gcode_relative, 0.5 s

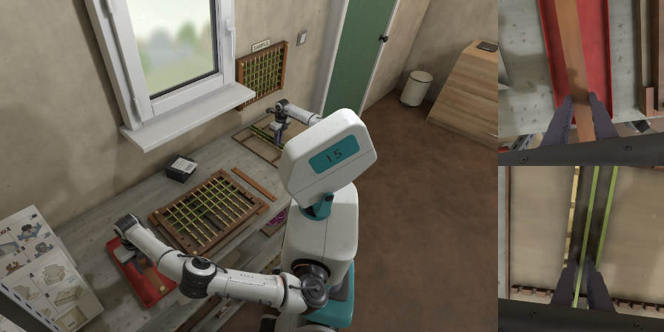R 299 -731 34, 0 0 -100, -50 -87 0, 18. L 620 208 111, 0 0 -100, -50 -87 0, 29. Base. Camera 136 623 1147, 17 -70 -69, -96 -26 2

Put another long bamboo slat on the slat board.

T1 G91 G1 X19.8 Y55.7 Z55.7 A-0.2 B-0.1 C9.5 S18.3
T2 G91 G1 X0.0 Y0.0 Z0.0 A0.0 B0.0 C0.0 S0.4
